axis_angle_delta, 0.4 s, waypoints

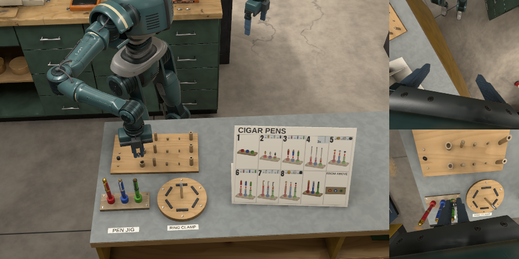R 411 -513 186, 0 0 -100, 71 71 0, 13. L 479 149 375, 0 0 -100, 0 100 0, 110. Base. Camera 1190 -1234 1441, -40 54 -74, 81 58 -1

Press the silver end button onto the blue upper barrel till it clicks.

right position: 0.0 -9.5 0.1; rotation: -0.06 0.02 -1.00 7.4; gripper: 0.0
left position: 0.0 0.0 0.0
base: 0.0 0.0 0.0
